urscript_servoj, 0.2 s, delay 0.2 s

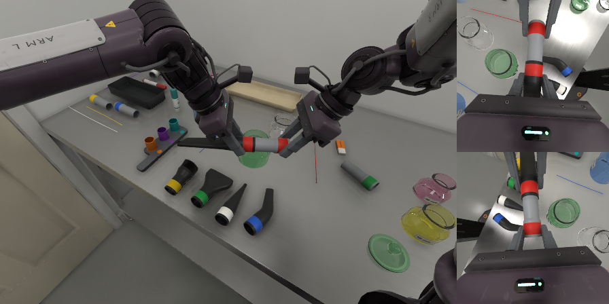R joints 154 -12 140 120 69 31 118, 436 -227 1018, 15 48 -86, 96 -29 0, 34. L joints 110 11 -96 83 -61 35 67, 466 -127 1017, -15 -47 -87, -95 30 0, 35. Torso joints 654. Base. Camera 133 -20 1364, 66 -16 -73, -24 -97 0
servoj([2.6847, -0.2044, 2.4508, 2.0898, 1.2124, 0.5427, 2.0674]) # right
rq_move(175) # right
servoj([1.9175, 0.1939, -1.6729, 1.4545, -1.0728, 0.6022, 1.1732]) # left
rq_move(173) # left
set_torso([0.654])
set_base([0.000, 0.000, 0.0000])

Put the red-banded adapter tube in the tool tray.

servoj([2.6845, -0.2059, 2.4467, 2.0888, 1.2104, 0.5493, 2.0654]) # right
rq_move(255) # right
servoj([1.9151, 0.1866, -1.6679, 1.4512, -1.0741, 0.5947, 1.1851]) # left
rq_move(110) # left
set_base([0.000, 0.000, 0.0001])
